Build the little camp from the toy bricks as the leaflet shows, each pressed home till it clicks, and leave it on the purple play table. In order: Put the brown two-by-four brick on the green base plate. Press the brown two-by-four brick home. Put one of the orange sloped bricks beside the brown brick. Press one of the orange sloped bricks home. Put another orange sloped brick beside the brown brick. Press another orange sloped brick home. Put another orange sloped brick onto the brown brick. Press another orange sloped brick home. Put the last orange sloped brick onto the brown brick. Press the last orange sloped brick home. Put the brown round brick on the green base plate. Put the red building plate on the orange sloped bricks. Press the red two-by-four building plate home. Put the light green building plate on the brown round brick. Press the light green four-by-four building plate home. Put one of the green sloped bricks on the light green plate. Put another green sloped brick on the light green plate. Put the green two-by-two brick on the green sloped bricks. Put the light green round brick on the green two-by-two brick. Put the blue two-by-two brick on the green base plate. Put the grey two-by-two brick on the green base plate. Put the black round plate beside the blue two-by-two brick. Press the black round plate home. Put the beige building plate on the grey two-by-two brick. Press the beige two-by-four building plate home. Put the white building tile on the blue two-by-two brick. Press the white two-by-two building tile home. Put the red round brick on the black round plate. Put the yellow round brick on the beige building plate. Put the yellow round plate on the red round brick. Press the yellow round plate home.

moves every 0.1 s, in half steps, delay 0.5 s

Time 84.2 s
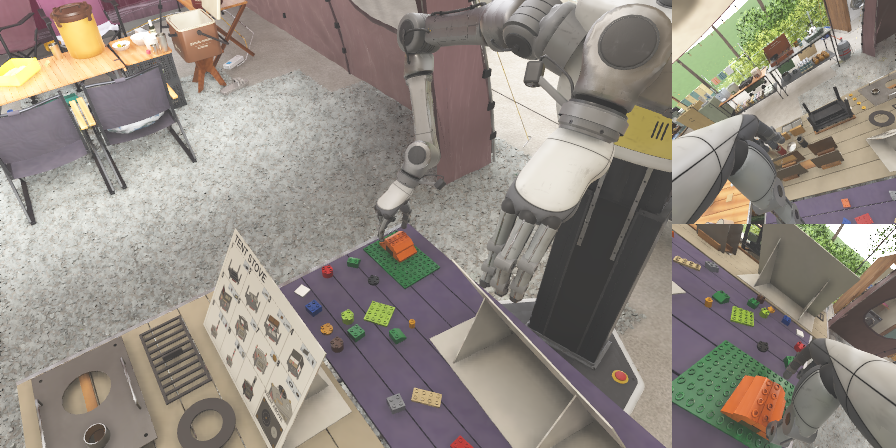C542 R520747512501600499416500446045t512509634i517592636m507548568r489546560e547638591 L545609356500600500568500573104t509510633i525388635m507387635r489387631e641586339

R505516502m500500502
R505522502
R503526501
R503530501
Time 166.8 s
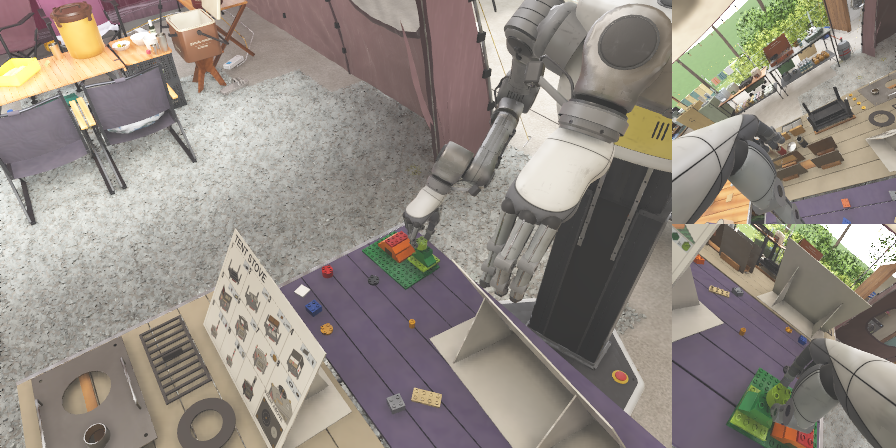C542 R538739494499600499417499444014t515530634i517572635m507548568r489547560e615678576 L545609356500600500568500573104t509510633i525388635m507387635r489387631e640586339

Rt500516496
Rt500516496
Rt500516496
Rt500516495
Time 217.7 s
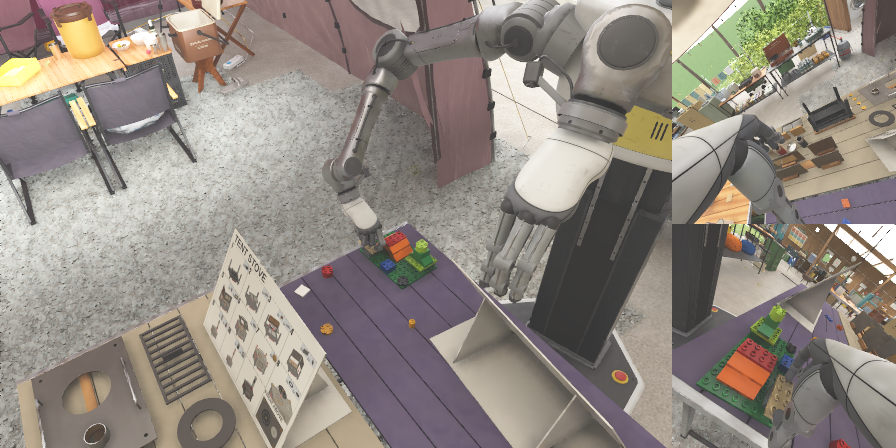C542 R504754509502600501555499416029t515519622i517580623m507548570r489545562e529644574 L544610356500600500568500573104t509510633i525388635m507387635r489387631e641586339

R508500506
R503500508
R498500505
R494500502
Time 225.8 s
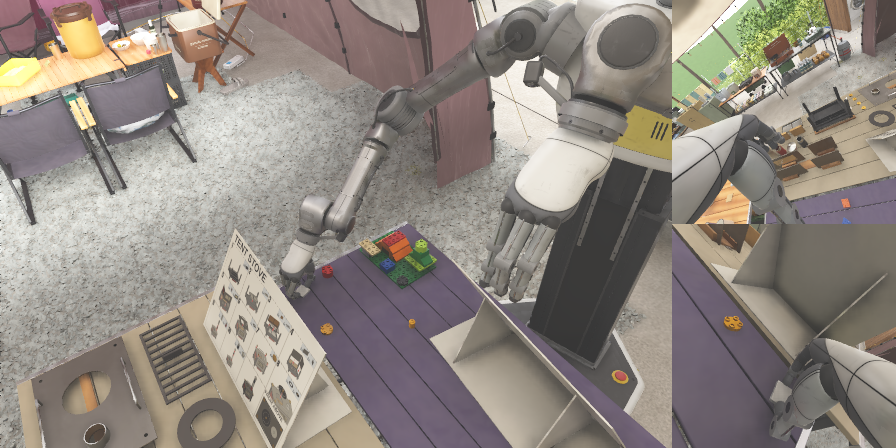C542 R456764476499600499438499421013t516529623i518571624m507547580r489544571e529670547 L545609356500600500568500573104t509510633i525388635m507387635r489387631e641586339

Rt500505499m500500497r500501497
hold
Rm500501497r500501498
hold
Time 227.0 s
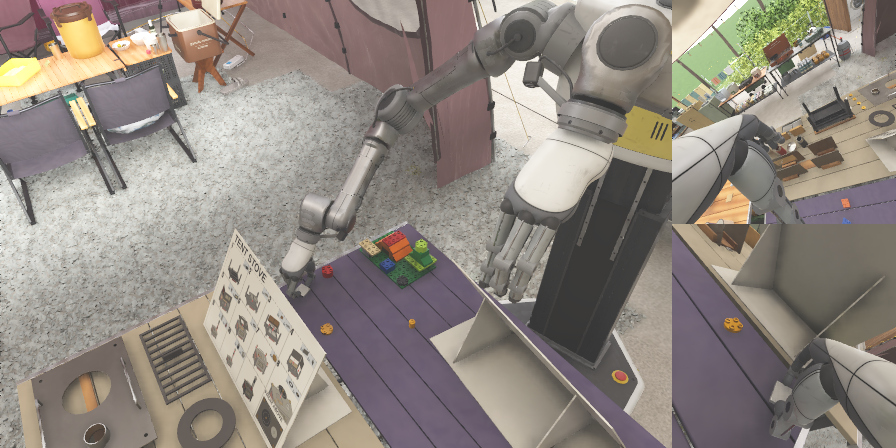C542 R456763476499600499438499421013t516530622i518571624m507548570r489545562e529670548 L544610356500600500568500573104t509510633i525388635m507387635r489387631e641586339

R603472528500516500500
R604480530500516500500
R604488530500514500500
R605498529500514500500
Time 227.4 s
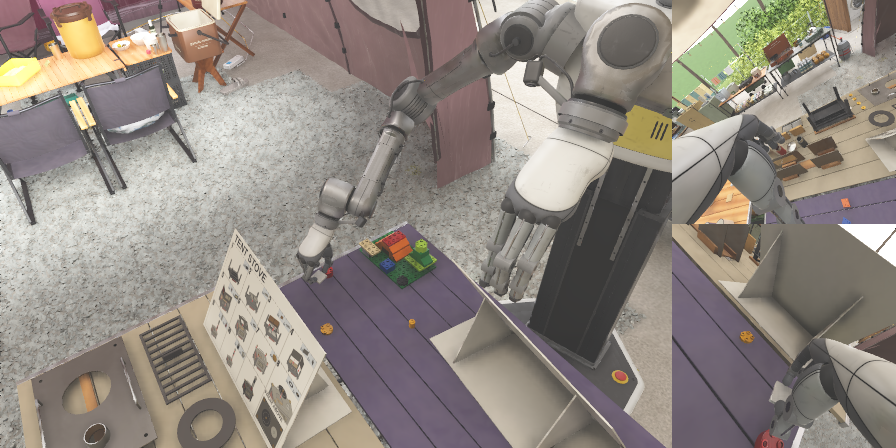C542 R468753479500600499433499426013t516530622i518571624m507548570r489545562e539671560 L545609356500600500568500573104t509510633i525388635m506387635r489387631e641586339

R603506528500514500500
R593518525499512498500e591514513
R577526520501508497500
R546532511502504499500
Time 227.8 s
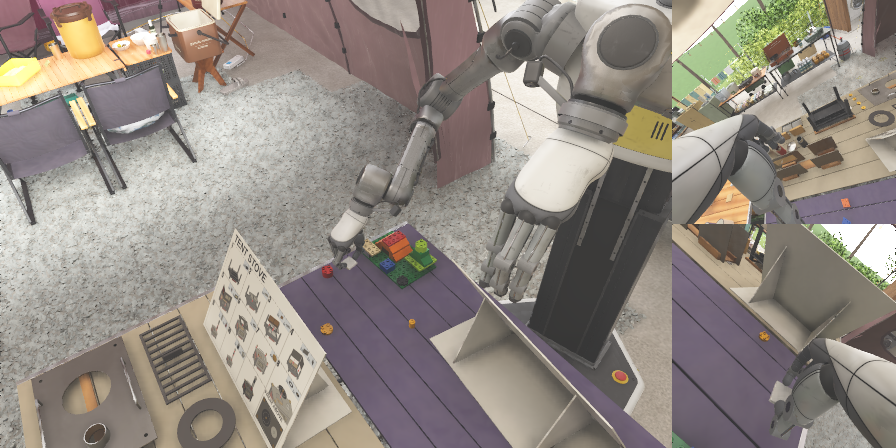C542 R489747485499600499425499434013t516530622i518571624m507548570r489545562e559676571 L544610356500600500568500573104t509510633i525388635m507387635r489387631e641586339

R520530504500502500500t500505499i500494498r500501500
R506520500
hold
hold
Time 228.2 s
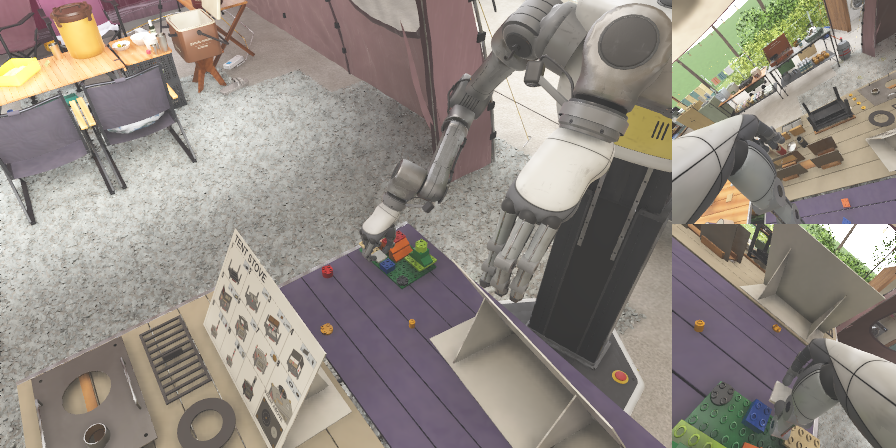C542 R510748491499600499419498441013t516530622i518571624m507548570r489545562e581679575 L545609356500600500568500573104t509510633i525388635m507387635r489387631e641586339

hold
R501500502495500498500
R499502503492500496500
R499506504495500498500
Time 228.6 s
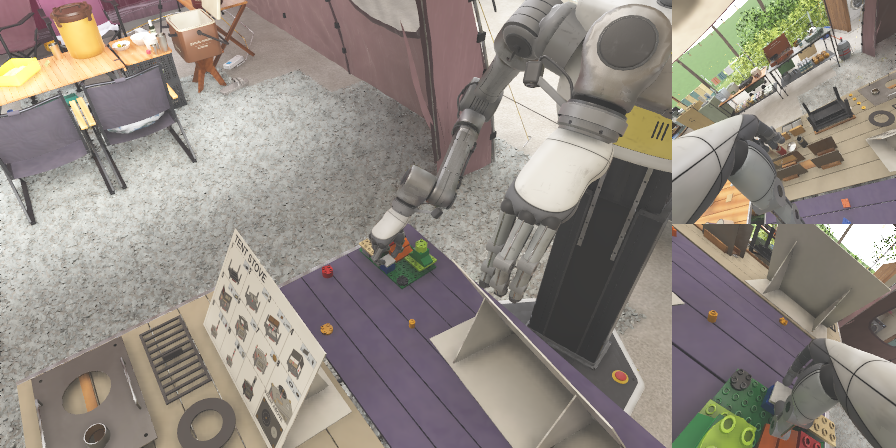C542 R516755492499600500418499443013t516530623i518571624m507548570r489546562e589682574 L544610355500600500568500573104t509510633i525388635m507387635r489387631e640586339

R501508504497500499500
R499504503
R498500501
R499500496
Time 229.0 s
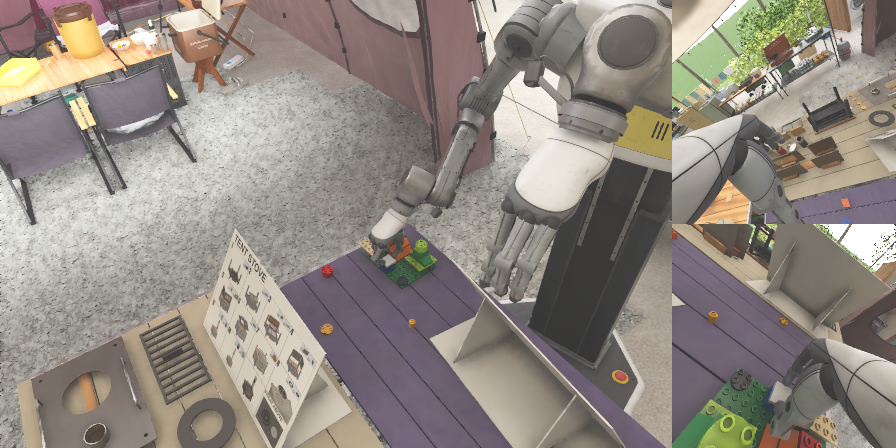C542 R516755492500600497418499443013t516530623i518571624m507548570r489546562e588681574 L545609356500600500568500573104t509510633i525388635m507387635r489387631e640586339

R504500492
R507500495
R509500501
R506500506
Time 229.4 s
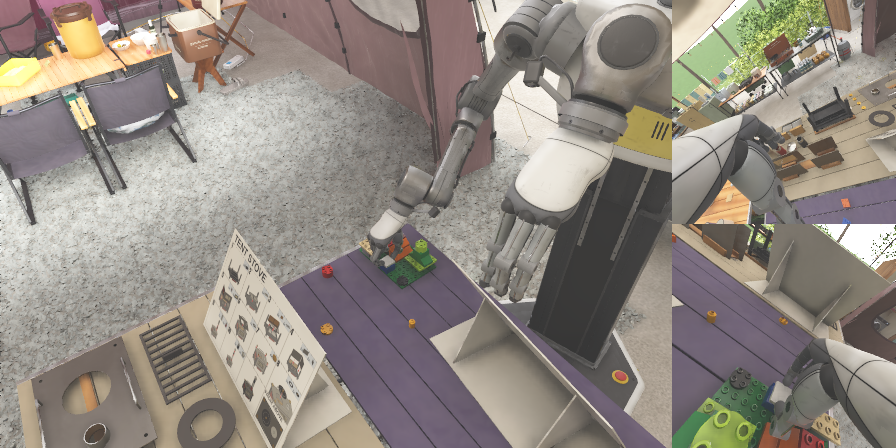C542 R515756492501600496418499443013t516530623i518571624m507548570r489546562e588681575 L545609356500600500568500573104t509510633i525388635m507387635r489387631e640586339

R503500508
R499500504
R500500500
R499500498
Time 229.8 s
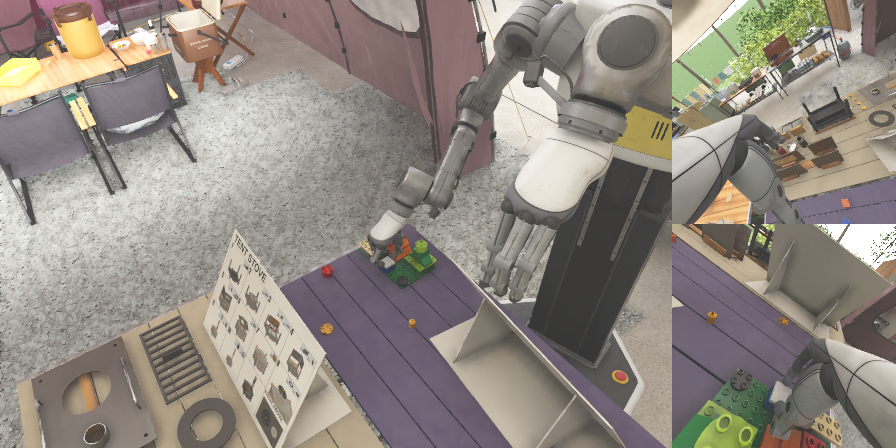C542 R515756492501600496418499443013t516530623i518571624m507548570r489546562e588681574 L544610356500600500568500573104t509510633i525388635m507387635r489387631e640586339

hold
hold
hold
R502498499t500503499i500498499
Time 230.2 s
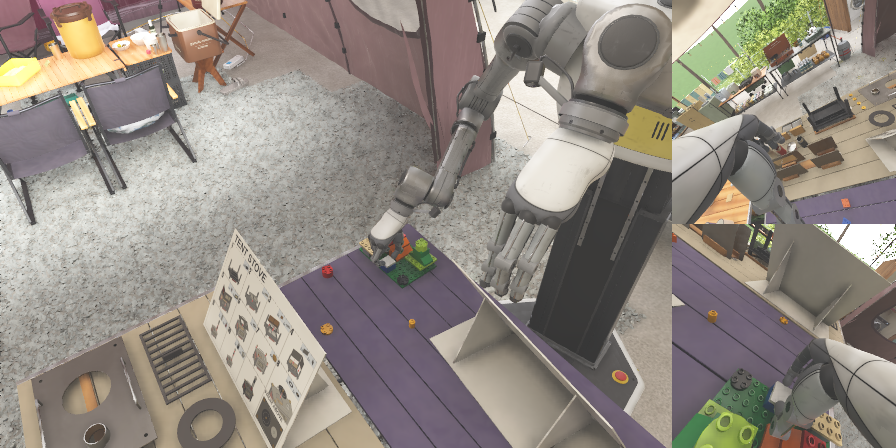C542 R516756492501600496418499443013t516530623i518570624m507548570r489546562e588681575 L545609356500600500568500573104t509510633i525388635m507387635r489387631e641586339

R502498499500498500500t500501500i500499500
Rt500499500i500501500
R502496499
R502492499
R499486498t500498500i500502500m500500503r500499502
R488484489501500502500t499495500i499506500m500499506r500498505
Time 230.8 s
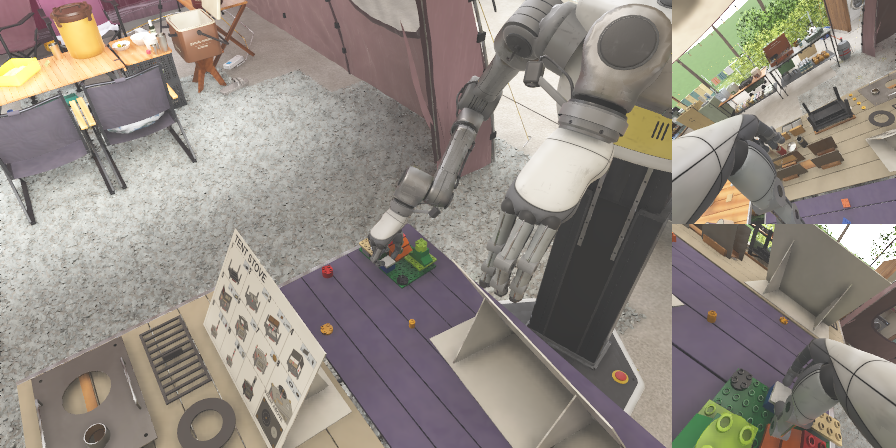C542 R515756492501600496418499443013t516530623i518571624m507548570r489546562e588681575 L545610356500600500568500573104t509510633i525388635m507387635r489387631e640586339

R476486479503500503500t499492500i499509500m500500506r500499506
R469492473504500505500t498490501i498510501m500500506r500499506
R470496474504500505500t498490505i499510505m500500504
R481502483t498491506i500509506m500500503r500499502
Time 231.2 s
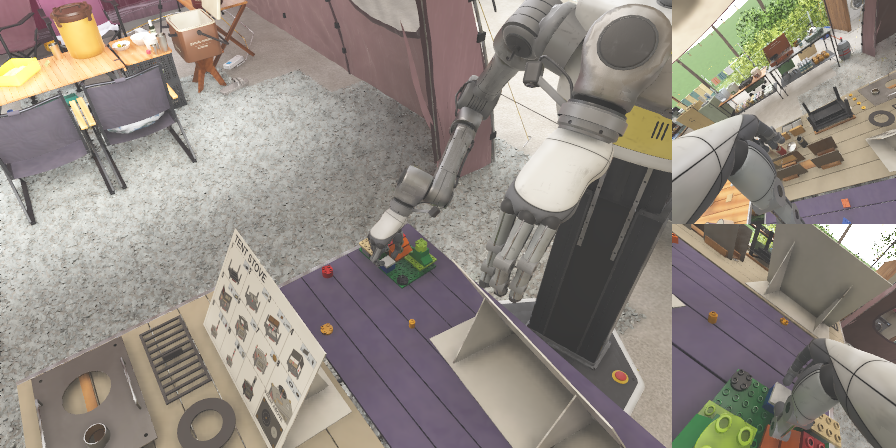C542 R515756492502600496418499443014t516529623i518571624m507548570r489546562e587681575 L544610356500600500568500573104t509510633i525388635m507387635r489387631e640586339

R494510496501500502500t498493504
R503514501t499495502r500500501
R503518503t500498500
R503522503t500497500
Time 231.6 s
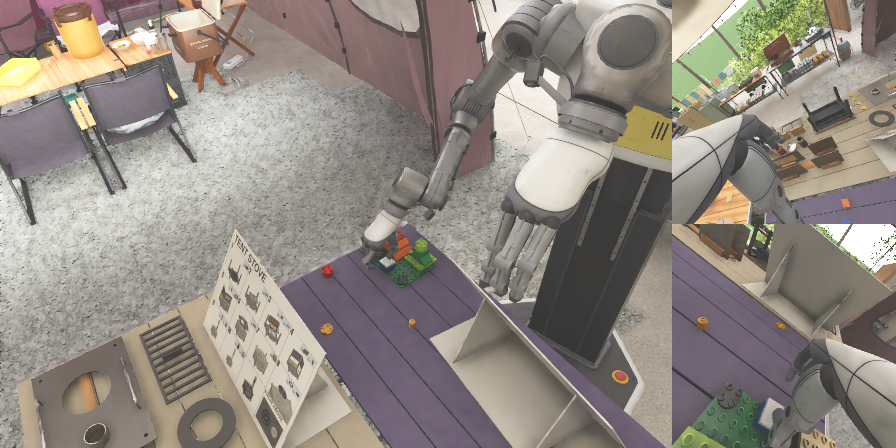C542 R511753489500600497418498443027t515521623i516581624m507547577r489544569e583682572 L544609356500600500568500573104t509510633i525388635m507387635r489387631e641586339

R503526503t500498500
R503524503
hold
hold
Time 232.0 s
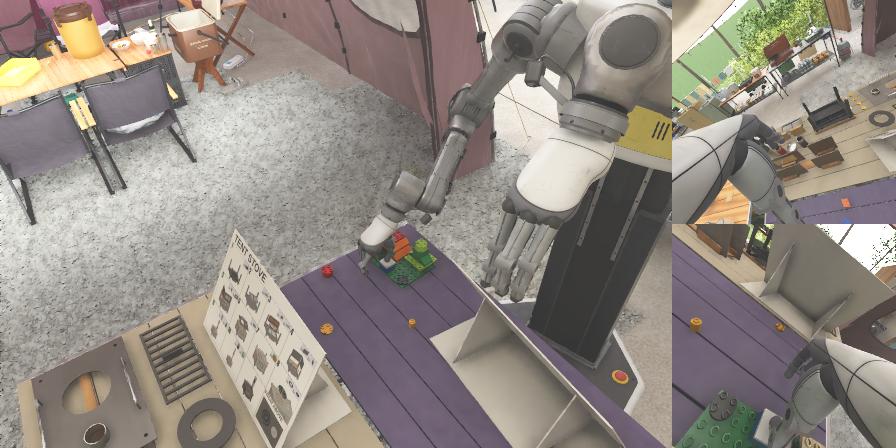C542 R508754486498600498418498442039t513514628i516590630m507547580r489543571e581684570 L545609356500600500568500573104t509510633i525388635m507387635r489387631e641586339

hold
R503506501
R503492501
R503474501
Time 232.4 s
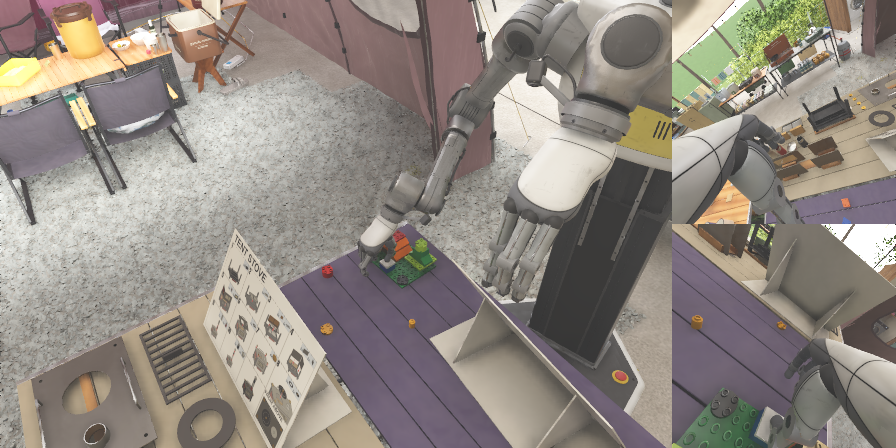C542 R508755487499600499418499442038t513514626i516590630m507547580r489544571e580684569 L545609356500600500568500573104t509510633i525388635m507387635r489387631e640586339

R503458503
R503446503t500500501
R504444501
R502462499
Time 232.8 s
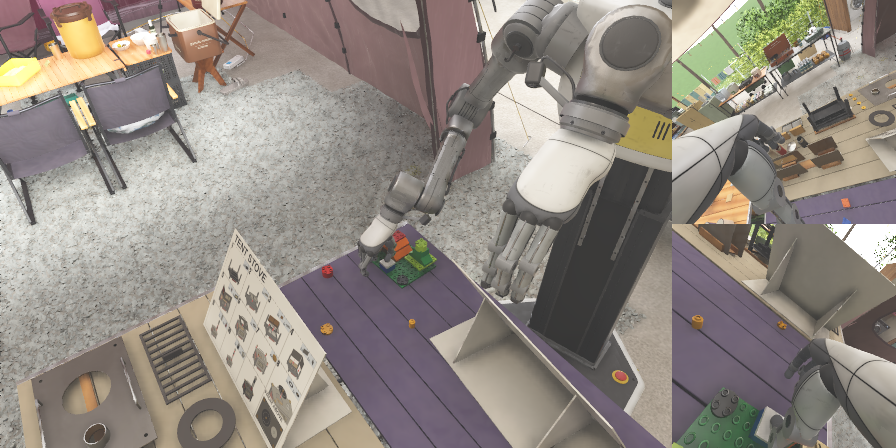C542 R508755486500600500418500442038t513514626i516590630m507547580r489544571e580684570 L545610355500600500568500573104t509510633i525388635m507387635r489387631e640586339

hold
R502498499
hold
hold
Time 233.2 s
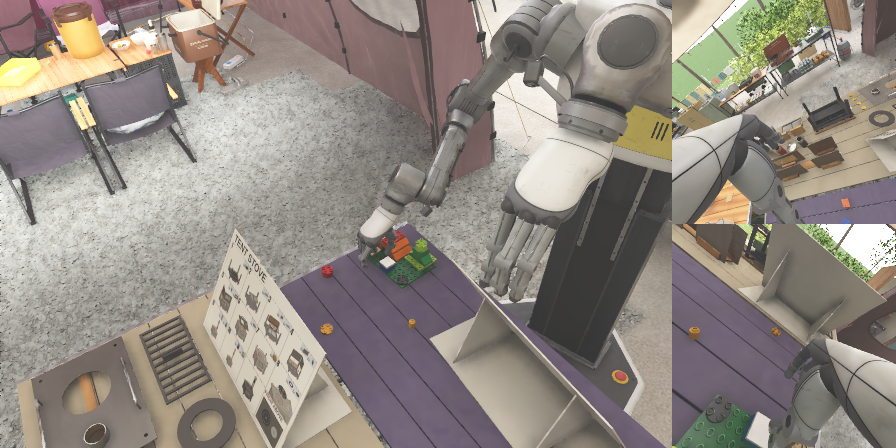C542 R508746487498600498418498443040t513512628i516590630m507547580r489544571e580682572 L545609356500600500568500573104t509510633i525388635m507387635r489387631e641586339

Rt499498502i499503502
Rt498493504i499510505
Rt497486505i500515505
Rt497483503i501513503
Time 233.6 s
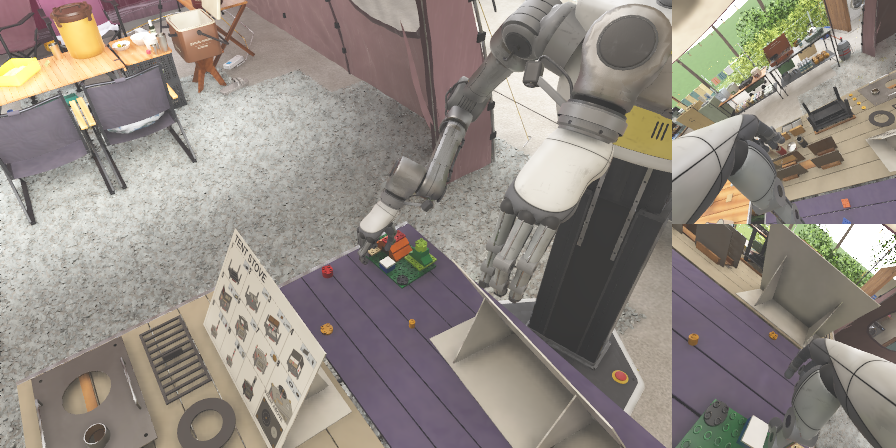C542 R508743487498600498418498443040t513512628i516590630m507547580r489544571e579680574 L544610356500600500568500573104t509510633i525388635m507387635r489387631e641586339

Rt498486500i501511499
hold
hold
hold
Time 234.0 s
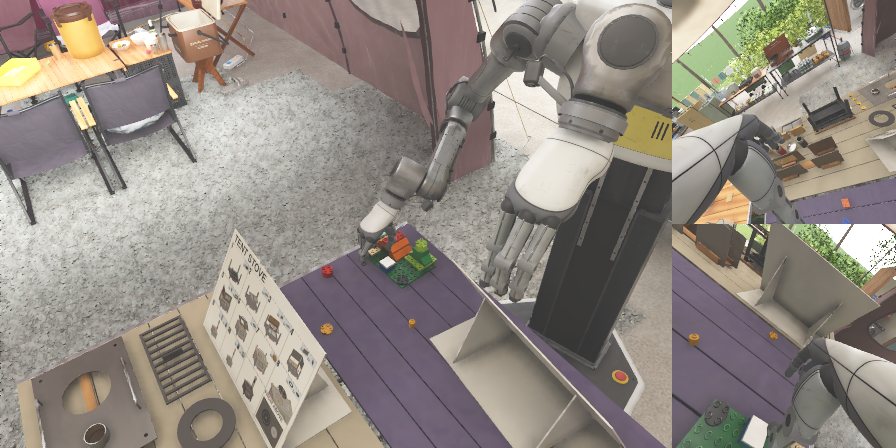C542 R508743487498600498418497442046t512509631i516595633m507547580r489544571e579681574 L545609356500600500568500573104t509510633i525388635m507387635r489387631e641586339

R479500505500504500500t501504501i500501500
R453500512500510500500t501508501i500498500
R426502519500514500500t502511501i500494500e457500485
R410504523501518502500t502511500i500491499e450502479
